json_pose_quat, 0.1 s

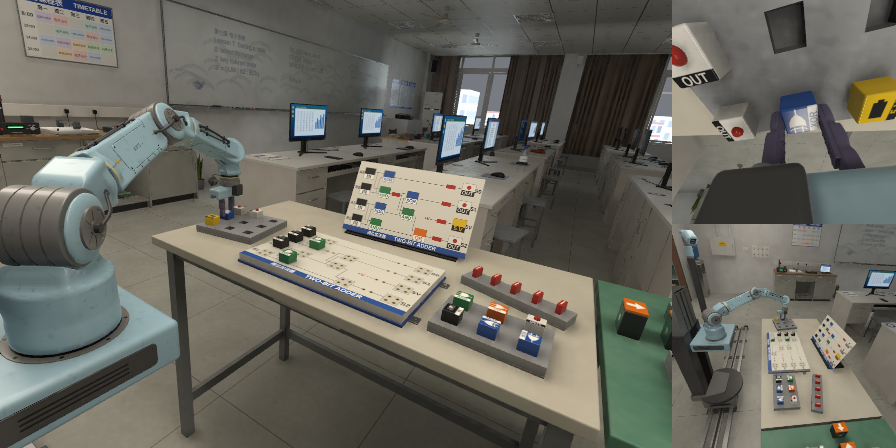R 671 333 49, 0 0 -100, -98 -18 0, 33. Base. Camera -128 -613 415, 80 51 -31, 56 -83 7
{"arm": {"position": [0.671, 0.333, 0.049], "rotation": [0.002, -0.768, 0.640, 0.001], "gripper": 0.033}, "base": [0.000, 0.000, 0.000]}

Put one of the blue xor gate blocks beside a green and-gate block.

{"arm": {"position": [0.671, 0.333, 0.060], "gripper": 0.000}}
